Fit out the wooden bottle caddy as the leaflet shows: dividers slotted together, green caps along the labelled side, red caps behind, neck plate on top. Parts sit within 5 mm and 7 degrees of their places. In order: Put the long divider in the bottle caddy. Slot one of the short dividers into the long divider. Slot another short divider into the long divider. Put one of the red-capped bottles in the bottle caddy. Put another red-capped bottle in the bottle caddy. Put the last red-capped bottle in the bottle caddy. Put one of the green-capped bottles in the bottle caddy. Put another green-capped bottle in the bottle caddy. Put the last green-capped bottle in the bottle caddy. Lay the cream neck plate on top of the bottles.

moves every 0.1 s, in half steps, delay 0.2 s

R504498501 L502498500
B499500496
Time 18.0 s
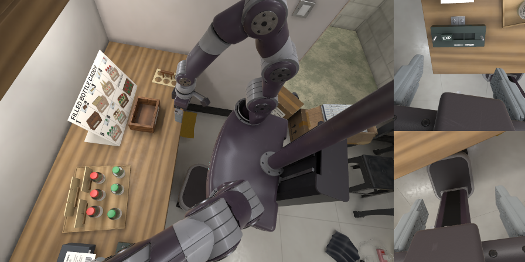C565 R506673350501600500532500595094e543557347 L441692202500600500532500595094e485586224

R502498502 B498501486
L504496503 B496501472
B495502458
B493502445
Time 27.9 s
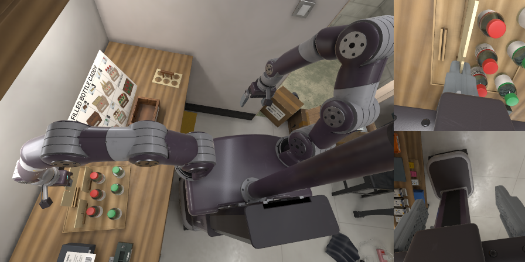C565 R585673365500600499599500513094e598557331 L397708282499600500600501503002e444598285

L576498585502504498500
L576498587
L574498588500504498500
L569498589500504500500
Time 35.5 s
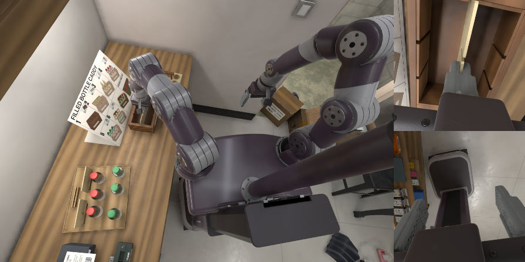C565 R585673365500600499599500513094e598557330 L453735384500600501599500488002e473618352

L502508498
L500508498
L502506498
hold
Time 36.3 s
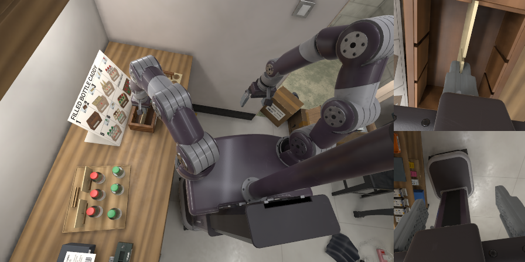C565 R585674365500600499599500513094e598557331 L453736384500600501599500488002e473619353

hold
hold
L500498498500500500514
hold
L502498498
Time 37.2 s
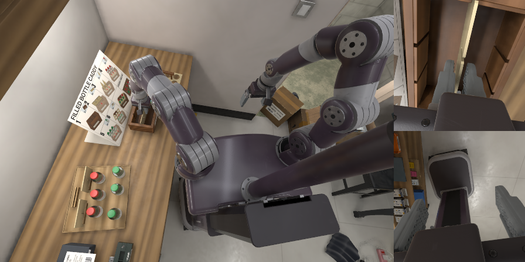C565 R585673365500600499599500513094e598557330 L453737384500600501599500488016e473619353

L500446498
L497426491500498500500
L495426481500498500504
L481444458500496500500
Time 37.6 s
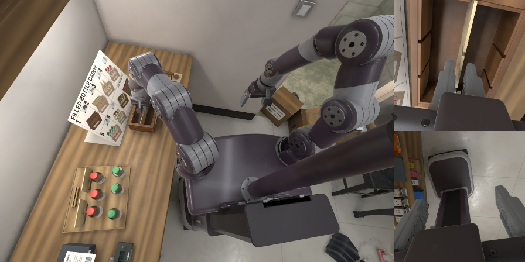C565 R585673365500600499599500513094e598557330 L453730383500600501599500488016e474611351

L467470433498496500500
L457488413498496500500
L450494402498496500504
L451496396498496500500
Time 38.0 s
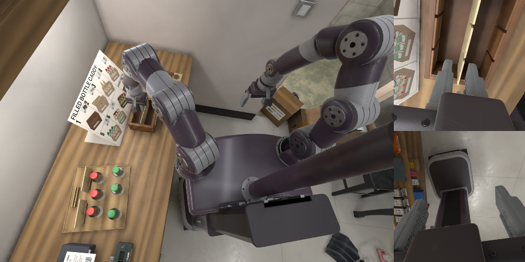C565 R585674365500600499599500513094e598557330 L447720374500600501600500491020e469602343

L456496393500496500500
L460496391500496500500
L460496391498494502505
L465498390498494502500
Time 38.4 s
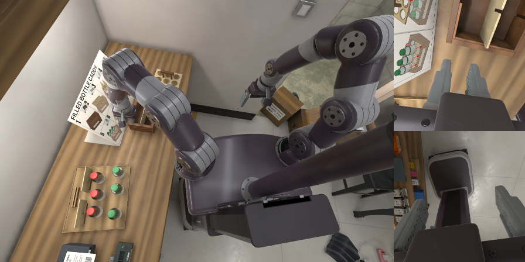C565 R585673365500600499599500513094e598557330 L437720352500600501600500494024e460599330

L465498390
L465498390498496500500
L465496390498494500505
L458496391498494502500
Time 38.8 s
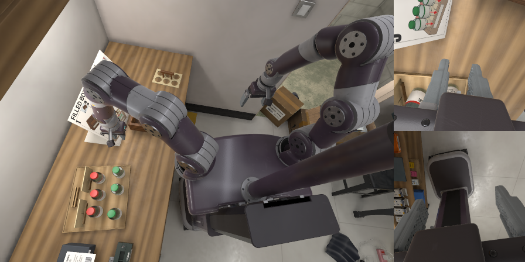C565 R585673365500600499599500513094e598557331 L429719330500600501600500497029e453597316

L449496396498494502500
L443498400
L436498403498496502504
L431496407498494502500
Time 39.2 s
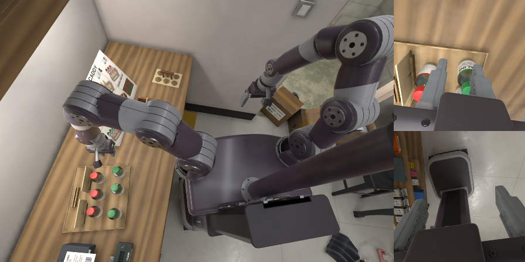C565 R585673365500600499599500513094e598557331 L417719306500600501600500501034e448598301

L431496411
L435496421498496500500
L441498433
L454498451500498502500
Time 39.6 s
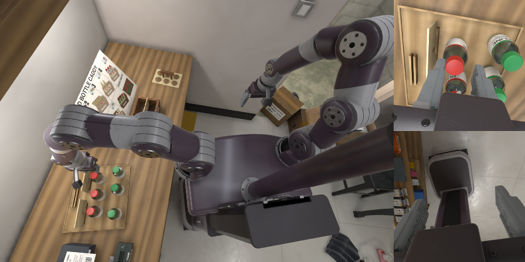C565 R585673365500600499599500513094e598557331 L405719290500600501600500504038e443604288

L469498468500498502503
L485496483
L495498493
hold
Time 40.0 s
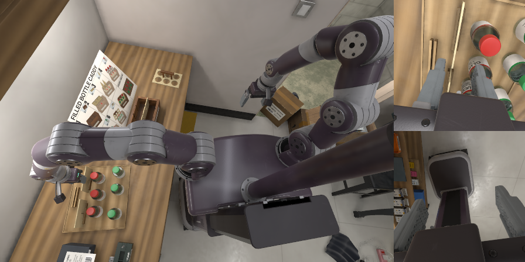C565 R585673365500600499599500513094e598557331 L396719281500600501600499506041e441608284

L502498500
hold
hold
hold
L502516502500500500472
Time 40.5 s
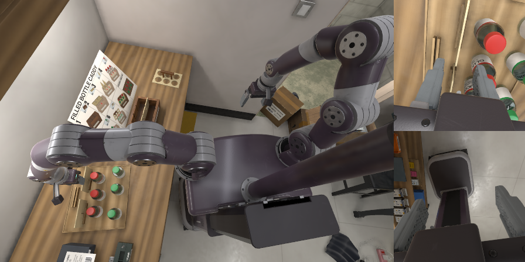C565 R585673365500600499599500513094e598557331 L395719281500600500600500506041e441608284

L499536504
L499554506
L499560504
L502556502500500502500
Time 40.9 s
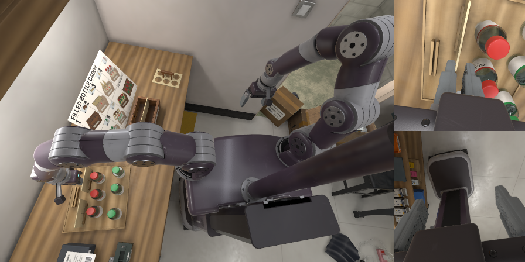C565 R585673365500600499599500513094e598557331 L395725282500600500600499506013e440614284

L502548500
L502538500
L502528498
L502514498
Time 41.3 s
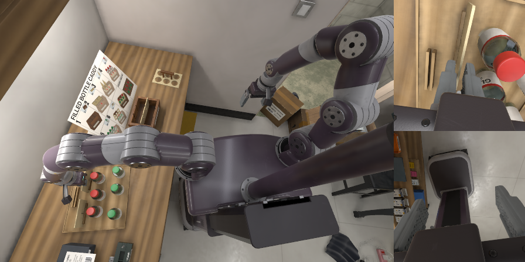C565 R585673365500600499599500513094e598557331 L395737282500600500600500506013e438624285

hold
hold
L502498500500500500487
hold
hold
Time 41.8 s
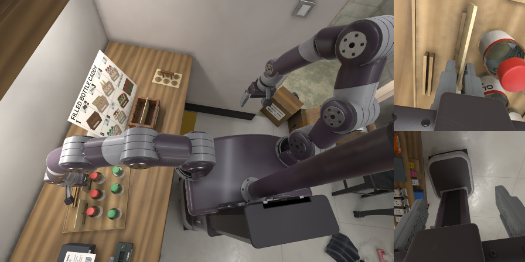C565 R585673365500600499599500513094e598557331 L395739282500600500600500506013e438626284

hold
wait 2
L502476500
L502454500
L502430500
